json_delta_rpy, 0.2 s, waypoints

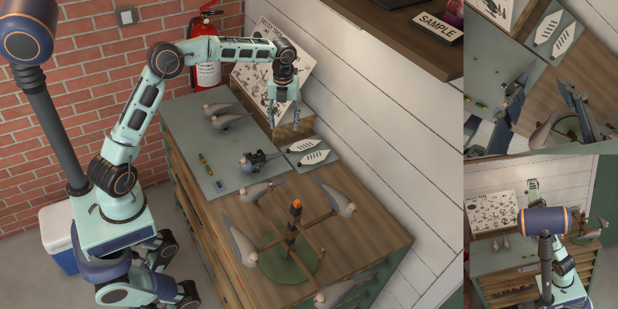R 625 18 237, 8 -7 -99, 77 -63 11, 68. Base. Camera 35 -785 1092, 30 63 -72, 90 -43 0

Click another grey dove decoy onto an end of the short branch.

{"arm": {"position": {"x": -4.8, "y": 52.3, "z": -7.0}, "rotation": {"roll": 0.9, "pitch": 0.7, "yaw": -5.5}}}
